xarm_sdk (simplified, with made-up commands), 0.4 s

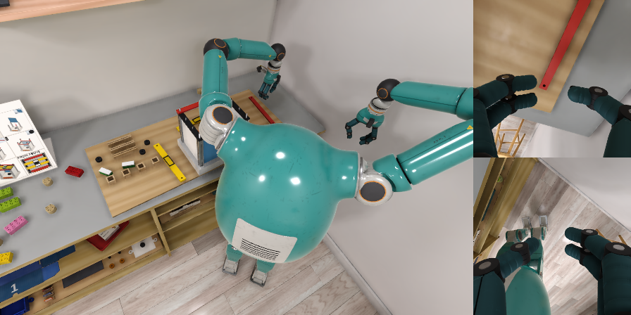R 298 -242 261, 2 1 -100, -6 -100 -1, 31, tips 0 -25 145, 12 23 147, -12 23 147. L 540 161 154, 3 0 -100, 93 -35 2, 33, tips 0 26 129, 12 -24 131, -12 -24 131. Base. Camera -525 43 1001, 59 13 -79, 31 -95 8
right.set_servo_cartesian([298.0, -241.7, 260.8, -179.4, -1.0, -3.5])
right.set_gripper_position(208)
right.move_thumb(0.0, -24.5, 145.2)
right.move_index(11.5, 23.4, 146.6)
right.move_middle(-11.5, 23.4, 146.6)
left.set_servo_cartesian([539.9, 161.1, 153.7, 178.7, -0.6, 69.3])
left.set_gripper_position(224)
left.move_thumb(0.0, 26.0, 129.4)
left.move_index(11.5, -24.3, 130.7)
left.move_middle(-11.5, -24.2, 130.5)
base.move(0.0, 0.0, 0.0)

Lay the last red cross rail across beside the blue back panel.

right.set_gripper_position(206)
right.move_thumb(0.0, -23.8, 145.2)
right.move_index(11.5, 22.8, 146.3)
right.move_middle(-11.5, 22.9, 145.9)
left.set_servo_cartesian([575.3, 177.2, 69.2, 179.6, -0.7, 50.4])
left.set_gripper_position(223)
left.move_thumb(0.0, 25.5, 129.5)
left.move_index(11.5, -23.7, 130.5)
left.move_middle(-11.5, -23.6, 130.4)
